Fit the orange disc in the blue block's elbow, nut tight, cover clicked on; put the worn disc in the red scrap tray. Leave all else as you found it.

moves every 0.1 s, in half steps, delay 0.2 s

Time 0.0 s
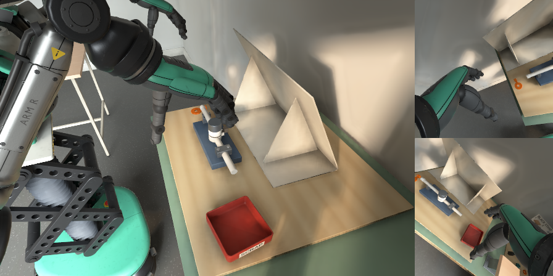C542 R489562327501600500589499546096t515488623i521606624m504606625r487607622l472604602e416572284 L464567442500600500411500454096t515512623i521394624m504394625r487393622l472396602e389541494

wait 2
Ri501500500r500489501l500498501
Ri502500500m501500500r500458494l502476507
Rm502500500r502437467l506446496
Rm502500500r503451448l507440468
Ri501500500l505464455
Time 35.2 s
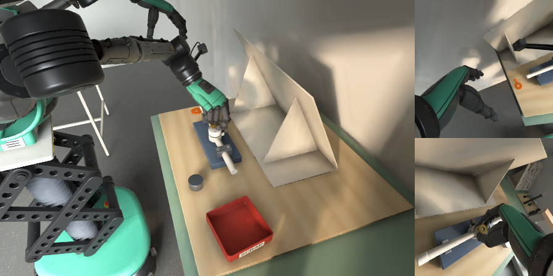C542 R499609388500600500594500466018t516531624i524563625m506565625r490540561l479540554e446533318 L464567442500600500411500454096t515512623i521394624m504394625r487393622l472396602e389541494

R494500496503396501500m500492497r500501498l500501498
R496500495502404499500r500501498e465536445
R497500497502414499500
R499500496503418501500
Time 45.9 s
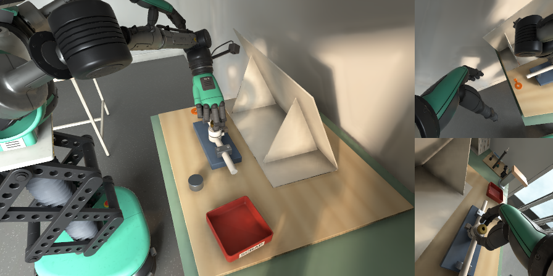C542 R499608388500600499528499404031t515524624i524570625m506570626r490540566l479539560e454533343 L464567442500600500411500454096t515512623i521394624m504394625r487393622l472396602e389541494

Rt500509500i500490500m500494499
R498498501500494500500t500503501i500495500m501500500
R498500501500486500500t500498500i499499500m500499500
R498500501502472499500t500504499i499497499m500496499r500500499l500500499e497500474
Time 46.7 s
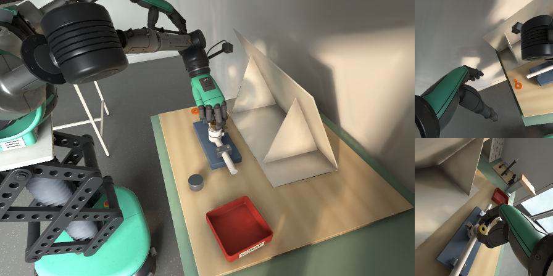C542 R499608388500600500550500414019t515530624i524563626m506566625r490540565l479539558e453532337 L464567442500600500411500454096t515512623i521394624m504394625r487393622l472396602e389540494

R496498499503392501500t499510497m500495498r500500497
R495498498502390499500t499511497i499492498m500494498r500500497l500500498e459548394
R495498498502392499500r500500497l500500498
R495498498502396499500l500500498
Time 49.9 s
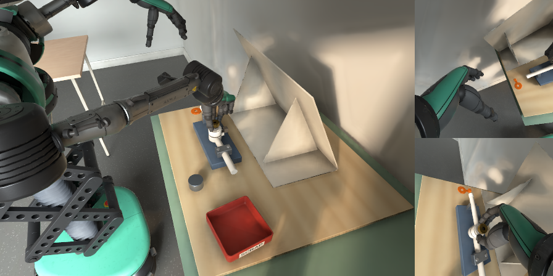C542 R498608387500600499547501588030t515526624i524571626m506571625r490542558l478541552e438548299 L464567442500600500411500454096t515512623i521394624m504394625r487393622l472396602e389541494

R498498501500582500500l500500503
R498498501497588499500r500499505l500500503e515466529
R501498502497596499500r500500502
R503500501497602499500r500500502l501500502
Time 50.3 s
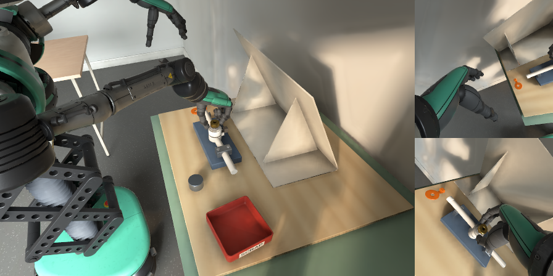C542 R498608387499600500585500552030t515525624i524570626m506570625r490540563l478540556e437544300 L464567442500600500411500454096t515512623i521394624m504394625r487393622l472396602e389541494

R503498501497604499500
R503498501497608499500
R503498503496608499500l500499501
R503500503496608499500e541498600
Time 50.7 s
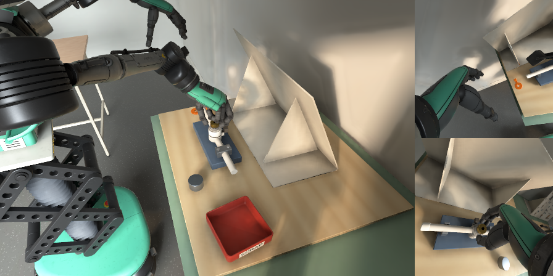C542 R499608388500600501598500480030t515524624i524570626m506570625r490540566l479540559e443533313 L464567442500600500411500454096t515512623i521394624m504394625r487393622l472396602e389541494

R503500503498608501500e538520588
R501500502498598501500
R499500503498576501500
R498500501498548501500
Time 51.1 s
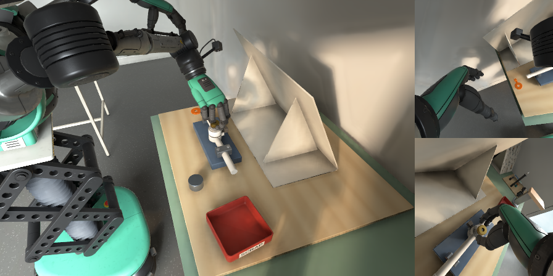C542 R500608388501600500555500417030t515524624i524570626m506570625r490540566l478539560e451531334 L464567442500600500411500454096t515512623i521394624m504394625r487393622l472396602e389541494

R498500501499522503500
hold
hold
R499498498t500501501i500497500m500497500
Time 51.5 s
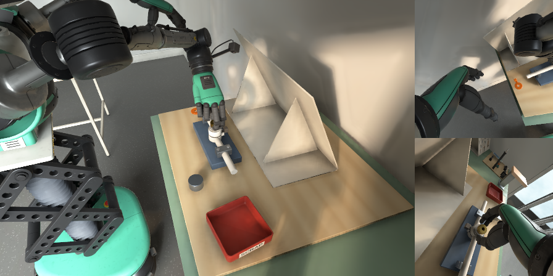C542 R499608389500600499528499404030t515524624i524570626m506570625r490540566l478539560e454533343 L464567442500600500411500454096t515512623i521394624m504394625r487393622l472396602e389541494

R499498498502498499500t500506501i500494500m500492500
R500498500502496499500t500510500i500494500m500495500
R500500500500494500500t500506500i500494500m500500499
R500500500500488500500t500501499i500498499m500497499
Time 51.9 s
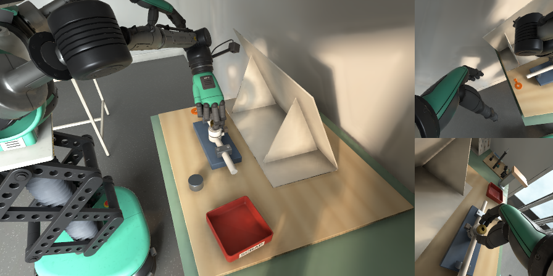C542 R500608388500600500529500404023t515528625i524566626m506567626r490540566l478539560e454533342 L464567442500600500411500454096t515512623i521394624m504394625r487393622l472396602e389541494

R500500500500478500500t501506498i499496498m500494498r500500499l500501499
R497500499501450502500t501510497i499495498m500492498r500500497l501500497e493498462
R496498499501422502500l501501497
R495498498500404500500t500511497r500500497
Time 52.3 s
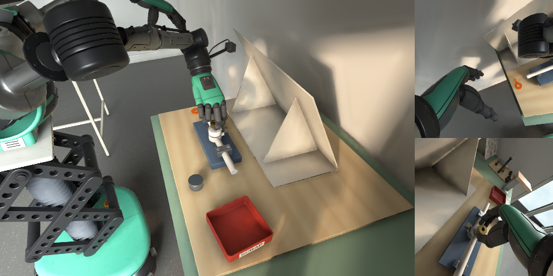C542 R500608388500600500542500409019t515531624i524563625m506566625r490540565l478539559e453532340 L464567442500600500411500454096t515512623i521394624m504394625r487393622l472396602e389541494

R495498498502398499500t499512497i499495499r500500497l501501498
R495498498502396499500t499514496i499494499m500493498l500500498
R494500496500394500500r500500497l500500498
R494500496501394502500t498513496i499493498m499492497l500500498e459554398
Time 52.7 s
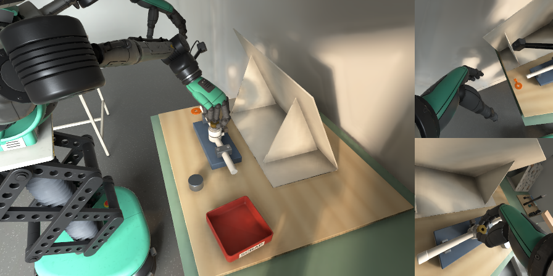C542 R499607388500600500591500458018t517531624i524563625m506565626r490540561l479540556e449532325 L464567442500600500411500454096t515512623i521394624m504394625r487393622l472396602e389541494

R496500495503396501500r500501497l500501498
R498500494503402501500l500501498
R499500496502408499500
R499500496502414499500t497512496r500501499l500501498
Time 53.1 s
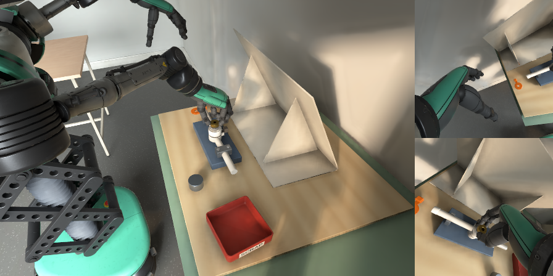C542 R498607388499600499594501533017t517532624i524563626m506566626r490541558l478541553e440542305 L464567442500600500411500454096t515512623i521394624m504394625r487393622l472396602e389541494

R501500496503416501500
R501500496501416502500
R502500495501414502500i499494498r499501499
R502500495501412502500
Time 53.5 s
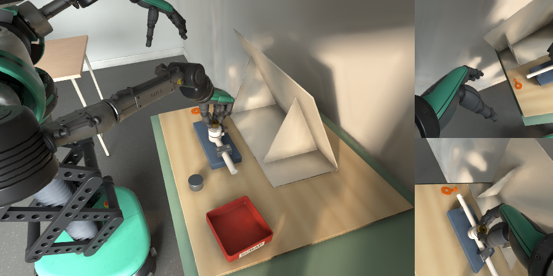C542 R498607387500600499556501583017t515532624i524563625m505566626r490542557l478542551e437548299 L464567442500600500411500454096t515512623i521394624m504394625r487393622l472396602e389541494

R504500494501408502500e539504543
R505500496501400504500
R505500496503402503500
R506498498503408501500
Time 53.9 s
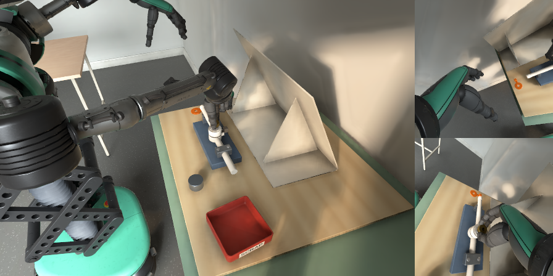C542 R499607387500600499483501599017t515532624i524563625m505566626r490542556l478542551e445548308 L464567442500600500411500454096t515512623i521394624m504394625r487393622l472396602e389541494

R506498498501434502500
R504496499499466503500
R504494499498488501500
R502492499
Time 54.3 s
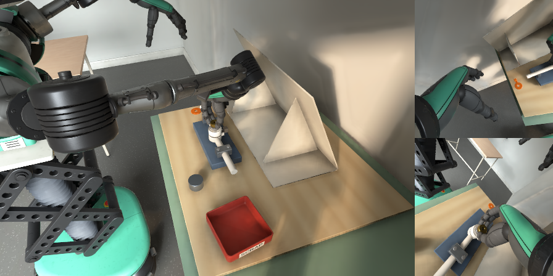C542 R499607387500600500440500580017t515532624i524563625m505566626r490542556l478542551e451548319 L464567442500600500411500454096t515512623i521394624m504394625r487393622l472396602e389541494

hold
hold
Rt498511496m501490496r500501500
hold
hold
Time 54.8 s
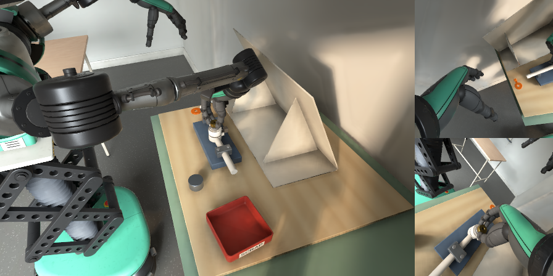C542 R499607386500600499438501578017t515532624i524563625m505566626r490542556l478542551e452548320 L464567442500600500411500454096t515512623i521394624m504394625r487393622l472396602e389541494

R500500500500500500500
hold
hold
hold
